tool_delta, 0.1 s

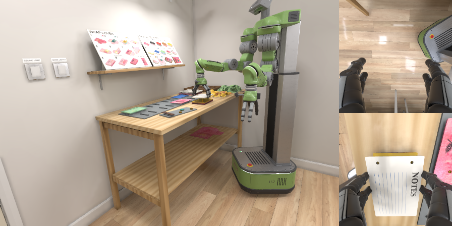R 244 264 1491, 1 100 0, -81 1 58, 110, tips 18 -64 147, 18 62 147, -18 62 147, -18 -64 147. L 443 319 1017, 0 100 0, 63 0 78, 126, tips 18 74 147, 18 -74 147, -18 -74 147, -18 74 147. Base. Camera 324, -2 25 97, 100 7 0

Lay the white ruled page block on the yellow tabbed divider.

R505501501500500500485t500512502i500481502m500481502r500522502 B500500500
